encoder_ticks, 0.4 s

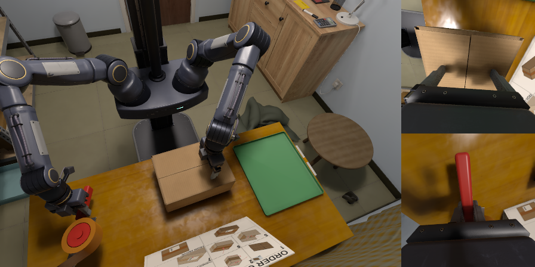R joints 51 44 40 82 -43 48 10, 551 -412 94, 27 14 -95, 18 96 19, 22. L joints -3 47 21 84 -35 61 130, 525 67 137, 0 -8 -100, 100 3 0, 109. Torso joints 477. Base. Camera 822 -126 918, -47 23 -85, 34 94 7
2631,2551,2505,2977,1564,2598,2160,22,2012,2586,2286,3004,1653,2738,3528,109,477,0,0,2048

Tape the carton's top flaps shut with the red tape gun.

2633,2532,2508,3043,1622,2453,2314,0,2015,2591,2283,3011,1648,2726,3527,110,476,0,0,2048
